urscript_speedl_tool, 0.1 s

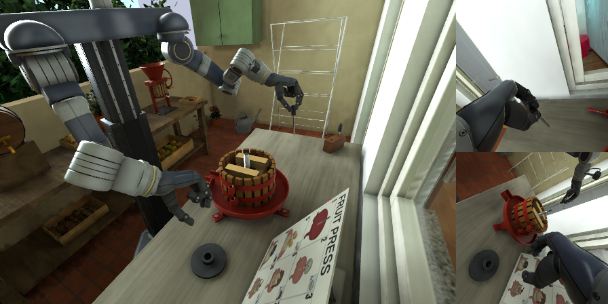R -103 370 348, 38 91 -17, 52 -5 85, 39, tips 15 20 124, 24 74 125, 6 74 125, -10 40 66, -21 39 59. L 208 281 726, 30 92 -26, -95 30 -4, 6, tips 16 -35 124, 24 -54 125, 6 -58 125, -10 -43 56, -22 -42 51. Base. Camera 563, -4 53 85, 100 8 0

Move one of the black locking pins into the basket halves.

speedl(in_tool([-0.001, -0.004, 0.001, 0.00, 0.00, 0.00]), a=5) # right
rq_move(150) # right
set_thumb([0.000, 0.000, 0.000]) # right
set_index([0.000, 0.000, 0.000]) # right
set_middle([0.000, 0.000, 0.000]) # right
set_ring([0.000, 0.000, 0.000]) # right
set_little([0.000, 0.000, 0.000]) # right
speedl(in_tool([0.131, 0.194, -0.036, -0.14, 0.06, 0.35]), a=5) # left
rq_move(255) # left
set_thumb([0.000, 0.000, 0.000]) # left
set_index([0.000, 0.000, 0.000]) # left
set_middle([0.000, 0.000, 0.000]) # left
set_ring([0.000, 0.000, 0.000]) # left
set_little([0.000, 0.000, 0.000]) # left
set_base([0.000, 0.000, 0.00])
